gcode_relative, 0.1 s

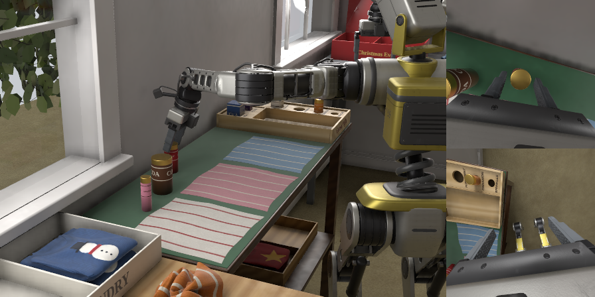R 465 14 272, 0 0 -100, 0 -100 0, 110. L 103 651 87, 12 32 -94, 94 -34 0, 57. Base. Camera -1559 476 678, 94 2 -34, 2 -100 1

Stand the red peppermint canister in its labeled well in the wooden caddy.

T2 G91 G1 X1.1 Y1.3 Z-4.9
